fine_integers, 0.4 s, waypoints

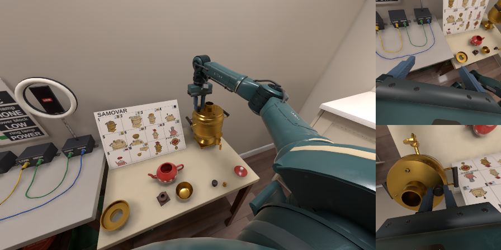R 562 -415 264, 0 0 -100, 18 98 0, 25. L 389 353 316, 53 -48 -70, -67 -74 0, 110. Base. Camera 103 -48 570, 68 -44 -58, -55 -84 0
56174,-41541,26364,2886,31271,13,2537,38872,35257,31635,24835,-9557,10537,11000,0,0,0

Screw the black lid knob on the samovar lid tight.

56183,-41554,26370,16156,26932,-7,1956,38871,35256,31636,24835,-9556,10537,11000,-1,1,0
